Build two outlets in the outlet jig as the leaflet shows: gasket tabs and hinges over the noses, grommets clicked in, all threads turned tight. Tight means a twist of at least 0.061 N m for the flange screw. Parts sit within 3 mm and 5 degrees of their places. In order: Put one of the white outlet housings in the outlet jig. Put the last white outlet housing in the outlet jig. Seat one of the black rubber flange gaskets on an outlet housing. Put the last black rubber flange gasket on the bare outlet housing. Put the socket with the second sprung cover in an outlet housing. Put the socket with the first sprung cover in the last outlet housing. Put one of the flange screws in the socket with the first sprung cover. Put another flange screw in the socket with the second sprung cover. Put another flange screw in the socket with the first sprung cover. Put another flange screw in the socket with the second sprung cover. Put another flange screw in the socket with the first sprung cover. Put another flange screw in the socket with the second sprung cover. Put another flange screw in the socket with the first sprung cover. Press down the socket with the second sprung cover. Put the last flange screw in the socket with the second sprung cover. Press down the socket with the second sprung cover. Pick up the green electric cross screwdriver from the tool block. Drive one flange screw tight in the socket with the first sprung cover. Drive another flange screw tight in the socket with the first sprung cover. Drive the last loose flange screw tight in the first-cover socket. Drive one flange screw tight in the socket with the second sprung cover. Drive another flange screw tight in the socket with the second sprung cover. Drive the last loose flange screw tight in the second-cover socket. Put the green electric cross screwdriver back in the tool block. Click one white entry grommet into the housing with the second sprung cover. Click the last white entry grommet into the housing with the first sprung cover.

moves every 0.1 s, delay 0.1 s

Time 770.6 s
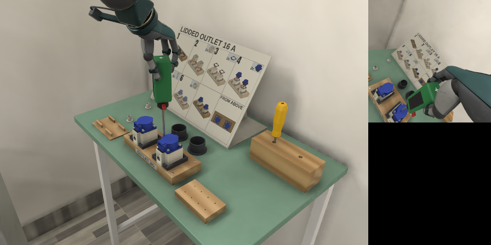C533 R496575428502600503561496579037t502522622i525572626m507576626e451449364

R521499497500504500500
R516499497500503500500
R509501498
R504503499
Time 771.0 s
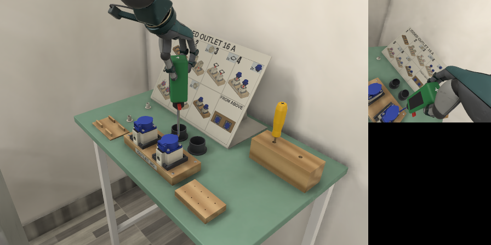C533 R505575428501600503566497575037t502522622i525572626m507576626e455451364

R500505500
R499505500
R499505499
R499505499
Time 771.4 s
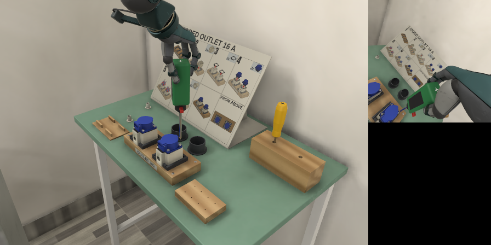C533 R505578428502600503566497575037t502522622i525572626m507576626e456452366

hold
hold
Rt513537488i495475492
hold
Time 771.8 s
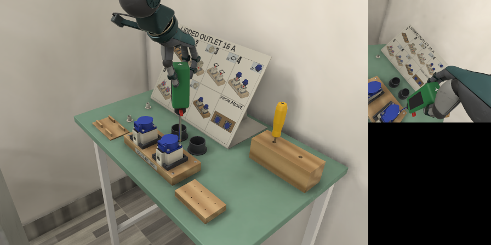C533 R505579428502600503566497575037t502522622i525572626m507576626e457453366

R500499500
R499501500501500500500
R498502500502501500500
R499503500
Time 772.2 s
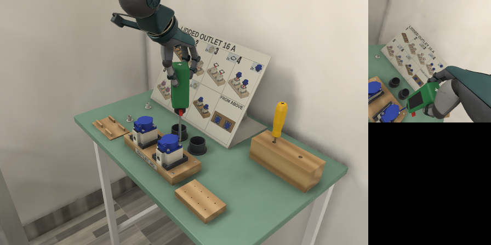C533 R505580428502600503566496575037t503522623i525572626m507576626e457453366

R500504500
R500507500
R500508500
R500505500
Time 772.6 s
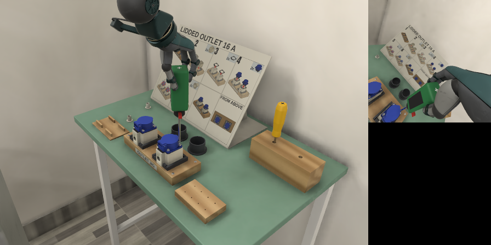C533 R505582428502600505567495574037t503522623i525572626m507576626e458455368

hold
hold
R499503500
hold
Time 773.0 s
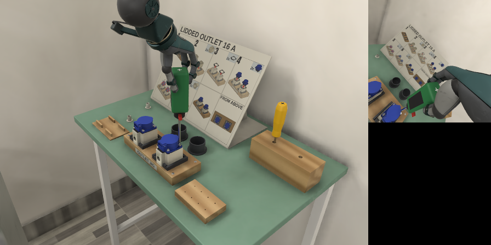C533 R505583428502600505567495574037t502522623i525572626m507576626e459455368

hold
R500503499
hold
hold
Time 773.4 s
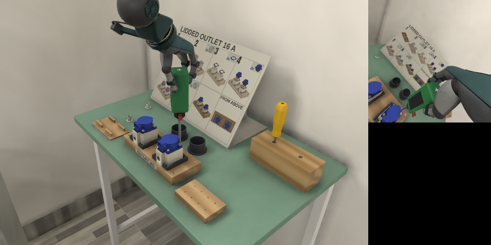C533 R505583428502600505567495574037t502522622i525572626m507576626e459455368

R499504499
R500504499
R500504499500501501500
R500504498
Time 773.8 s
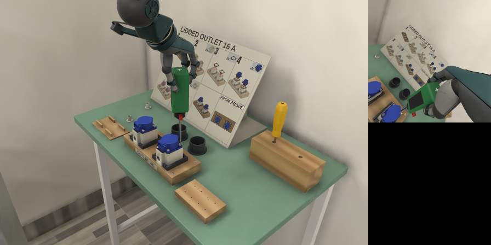C533 R505583428502600505567495574037t502522622i525572626m507576625e459455369

R500504498500501501500
R500504498500501501500t514538488
R501505498500502501500
hold
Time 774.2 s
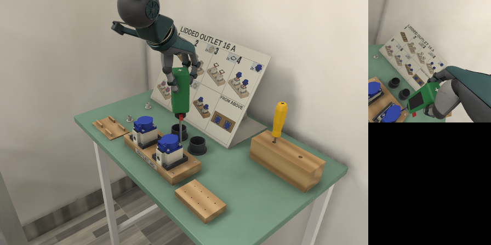C533 R505583428502600506568494573037t501522622i525572626m507576625e459455368

R500505499500501501500
R500505499500501501500
R500504498500502502500
R499501499
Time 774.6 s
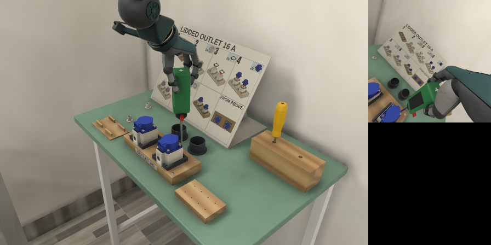C533 R506583427501600507569494572037t501522622i525572626m507576625e459455368

R499498499
R499498500
hold
hold
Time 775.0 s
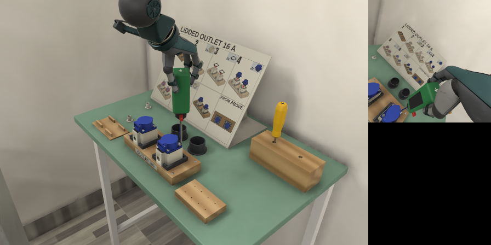C533 R506583427500600506570495571038t502521623i525572626m507576626e459455368

hold
hold
hold
R500502500
R500505500
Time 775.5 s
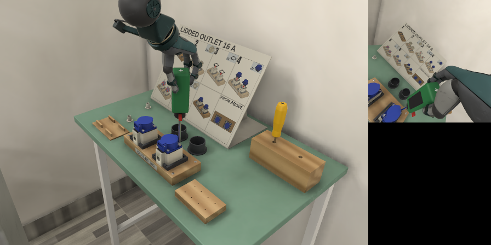C533 R506583427500600507570495571038t503521623i525572626m507576626e459455368

R499505499
R499504499
R499501500
R499498500
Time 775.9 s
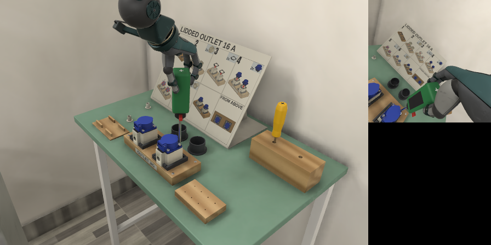C533 R506583427500600507570495571037t502522623i525572626m507576626e459455368

hold
R500498499
hold
hold
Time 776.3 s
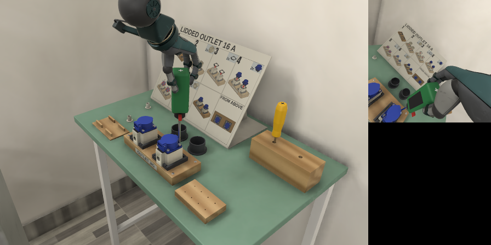C533 R505583427500600506570496571038t503521623i525572626m507576626e459455368

R500502500
R500505499
R500504499
hold
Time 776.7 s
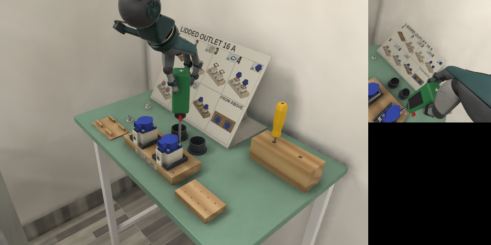C533 R506583427500600507570495571037t502522623i525572626m507576625e459455368

R499501500
R499498499
hold
R500498500
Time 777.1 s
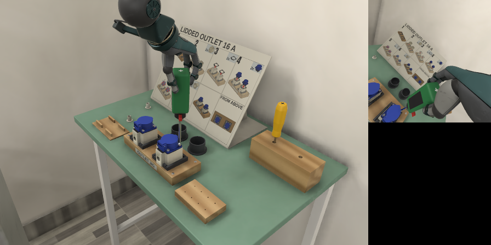C533 R506583427500600506570495571038t503521623i525572626m507576626e459455368

hold
hold
R500502500
R500505500
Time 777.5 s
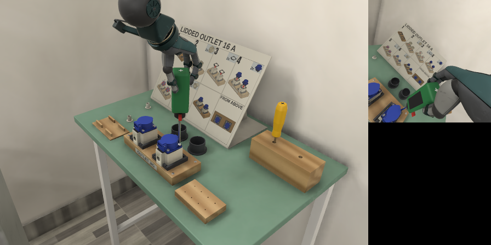C533 R505583427500600506570495571038t503521623i525572626m507576626e459455368

hold
hold
R499501500
R499498500
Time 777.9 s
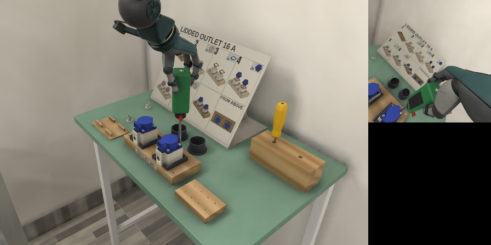C533 R506583427500600507570495571037t502522623i525572626m507576626e459455368

hold
R500498500
hold
hold
R500502500
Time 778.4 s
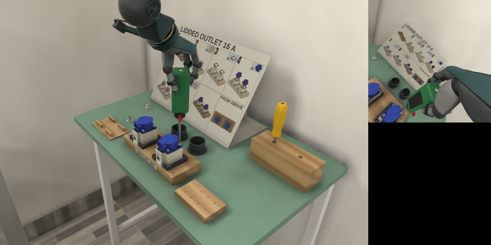C533 R505583427500600506570496571038t503521623i525572626m507576626e459455368

R500505499
hold
hold
R499501500
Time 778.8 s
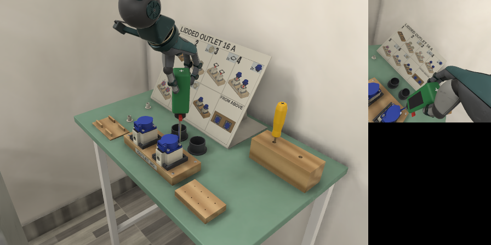C533 R506583427500600507570495571037t502521623i525572626m507576625e459455368

R499498500
hold
R500498500
hold
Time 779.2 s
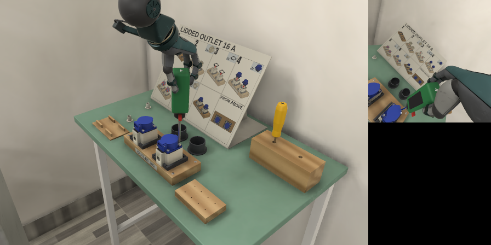C533 R505583427500600506570496571038t503521623i525572626m507576626e459455368

hold
R500502500
R500505500
hold
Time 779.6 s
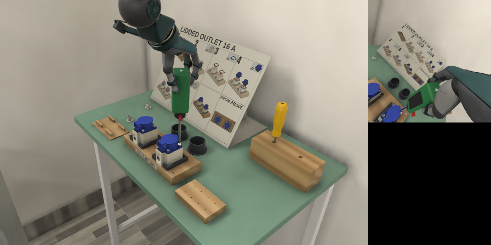C533 R506583427500600507570495571038t503521623i525572626m507576625e459455368

hold
R499501500
R499498499
hold
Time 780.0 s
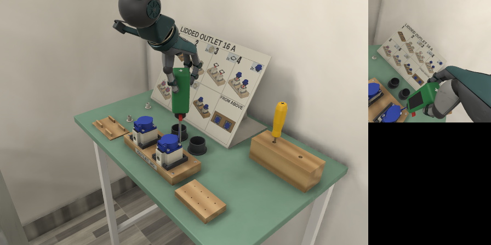C533 R506583427500600507570495571038t502521623i525572626m507576626e459455368

R500498500
hold
R500498500
hold
R500502500
R500505500
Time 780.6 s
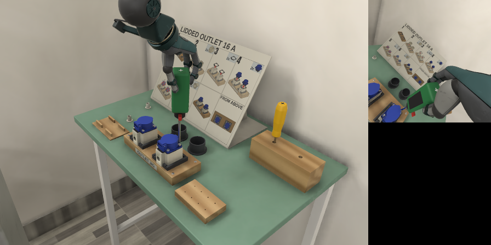C533 R505582427500600506570496571038t503521623i525572626m507576626e459455368

hold
hold
R499501500
R499498499
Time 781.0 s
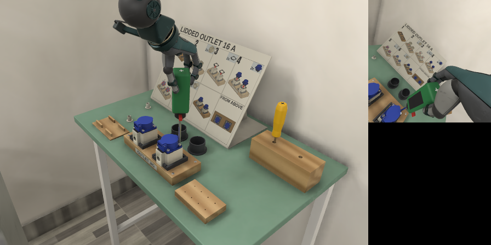C533 R506583427500600507570495571037t502521623i525572626m507576625e459455368

hold
R500498500
hold
hold
R496498504498495497500
